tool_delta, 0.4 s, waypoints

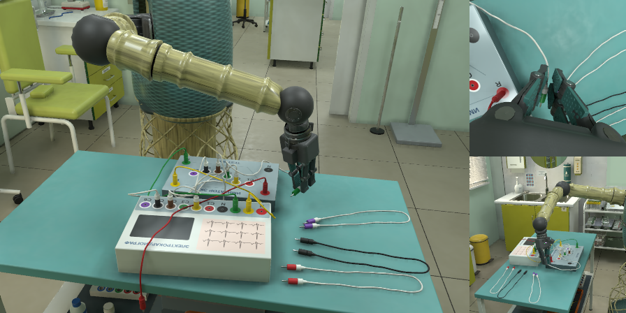R 191 571 916, 21 97 15, 71 -5 -71, 12. Camera 664, 1 48 88, 100 -2 0

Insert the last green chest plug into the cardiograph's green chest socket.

R502496423483519551488
